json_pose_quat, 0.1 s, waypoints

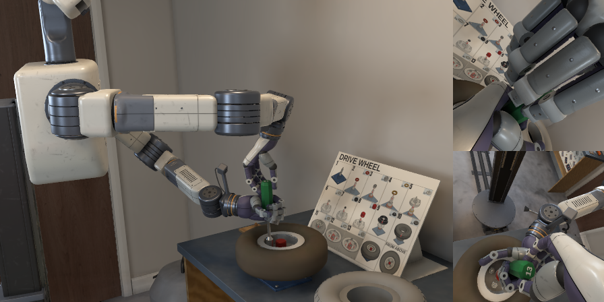R 542 -57 1106, 27 -19 -94, -77 55 -33, 24, tips 15 28 124, 22 69 125, 4 65 124, -12 63 122, -28 65 109. L 559 -114 1052, 23 -97 -3, -97 -23 5, 10, tips 15 -7 123, 19 -32 83, 6 -33 82, -9 -31 79, -18 -32 71. Base. Camera 86 -1429 1562, 24 94 -24, 96 -26 -6
{"right": {"position": [0.542, -0.057, 1.106], "rotation": [0.079, -0.451, 0.877, -0.149], "gripper": 0.024, "thumb": [0.015, 0.028, 0.124], "index": [0.022, 0.069, 0.125], "middle": [0.004, 0.065, 0.124], "ring": [-0.012, 0.063, 0.122], "little": [-0.028, 0.065, 0.109]}, "left": {"position": [0.559, -0.114, 1.052], "rotation": [0.446, 0.575, -0.431, 0.534], "gripper": 0.010, "thumb": [0.015, -0.007, 0.123], "index": [0.019, -0.032, 0.083], "middle": [0.006, -0.033, 0.082], "ring": [-0.009, -0.031, 0.079], "little": [-0.018, -0.032, 0.071]}, "base": [0.000, 0.000, 0.000]}

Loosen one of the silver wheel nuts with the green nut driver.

{"right": {"position": [0.542, -0.058, 1.106], "rotation": [0.141, -0.803, 0.571, -0.098], "gripper": 0.009, "thumb": [0.017, 0.046, 0.118], "index": [0.021, 0.056, 0.122], "middle": [0.004, 0.063, 0.124]}, "left": {"rotation": [0.444, 0.576, -0.430, 0.534], "thumb": [0.009, -0.008, 0.124], "ring": [-0.009, -0.030, 0.078], "little": [-0.018, -0.033, 0.072]}}
